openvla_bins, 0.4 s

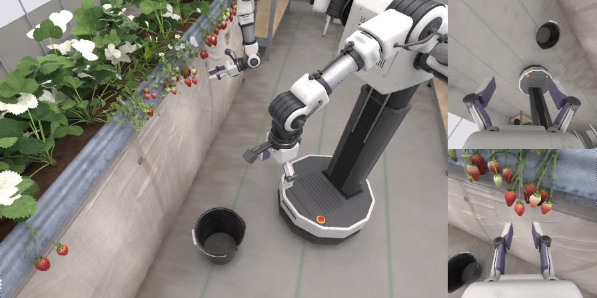R -58 -370 1438, -92 29 25, -10 -81 58, 37. L 141 63 787, 0 66 75, -45 -67 59, 96. Camera 1752, 0 -66 -75

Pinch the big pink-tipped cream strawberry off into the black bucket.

121 108 124 152 112 160 99 128 128 128 128 128 128 255
